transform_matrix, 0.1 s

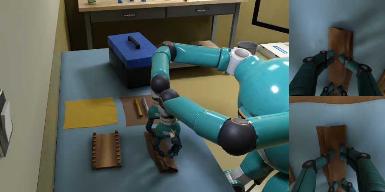R 500 -52 33, 0 0 -100, -100 -1 0, 10, tips 0 -13 146, 12 13 147, -12 13 147. L 497 65 33, 0 0 -100, 100 0 0, 11, tips 0 14 146, 12 -14 147, -12 -14 147. Base. Camera 736 892 788, -16 -85 -51, -98 19 0
right matrix: 0.005 -1.000 -0.002 0.500 -1.000 -0.005 -0.002 -0.052 0.002 0.002 -1.000 0.033; gripper: 0.010; thumb: 0.000 -0.013 0.146; index: 0.012 0.013 0.147; middle: -0.012 0.013 0.147
left matrix: -0.003 1.000 0.001 0.497 1.000 0.003 0.002 0.065 0.002 0.001 -1.000 0.033; gripper: 0.011; thumb: 0.000 0.014 0.146; index: 0.012 -0.014 0.147; middle: -0.012 -0.014 0.147
base: 0.000 0.000 0.000

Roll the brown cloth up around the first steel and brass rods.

right matrix: 0.006 -1.000 -0.003 0.501 -1.000 -0.006 -0.003 -0.052 0.003 0.003 -1.000 0.031; gripper: 0.011; thumb: 0.000 -0.014 0.145; index: 0.012 0.014 0.147; middle: -0.012 0.014 0.146
left matrix: -0.004 1.000 0.000 0.498 1.000 0.004 0.002 0.065 0.002 0.000 -1.000 0.031; gripper: 0.012; thumb: 0.000 0.014 0.145; middle: -0.012 -0.013 0.146
